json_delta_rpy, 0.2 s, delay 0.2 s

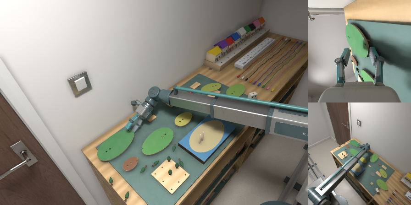R 873 387 879, 0 87 -49, 1 -49 -87, 55. Base. Camera 247 736 1696, 56 -47 -68, -69 -72 -7

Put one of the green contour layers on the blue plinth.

{"arm": {"position": {"x": 0.1, "y": 0.1, "z": 1.1}, "rotation": {"roll": 1.3, "pitch": 0.0, "yaw": 0.0}}}
